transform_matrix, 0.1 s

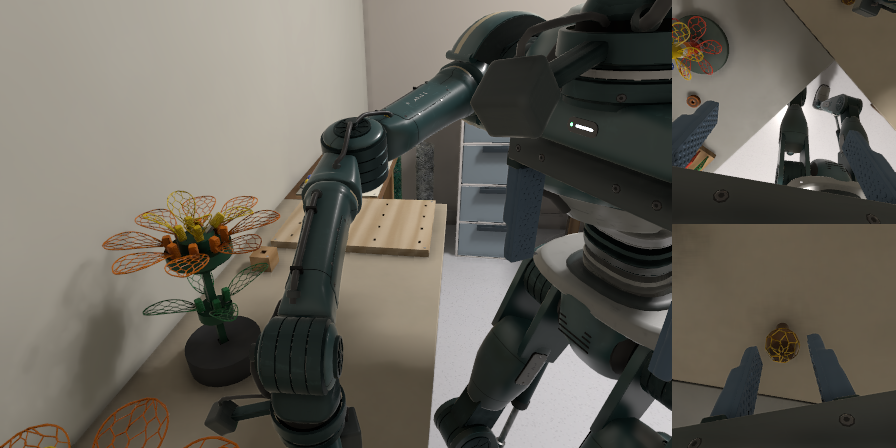R 482 127 46, 0 0 -100, -12 -99 0, 41. L 312 236 345, 0 0 -100, -1 -100 0, 110. Base. Camera 512 404 518, -23 -86 -46, -95 30 -9
right matrix: 0.993 -0.118 0.002 0.482 -0.118 -0.993 -0.003 0.127 0.003 0.003 -1.000 0.046; gripper: 0.041
left matrix: 1.000 -0.008 0.002 0.312 -0.008 -1.000 -0.003 0.236 0.002 0.003 -1.000 0.345; gripper: 0.110
base: 0.000 0.000 0.000

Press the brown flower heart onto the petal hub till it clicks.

right matrix: 0.993 -0.117 0.004 0.482 -0.117 -0.993 -0.002 0.128 0.004 0.002 -1.000 0.035
left matrix: 1.000 -0.007 0.002 0.312 -0.007 -1.000 -0.003 0.236 0.002 0.003 -1.000 0.345
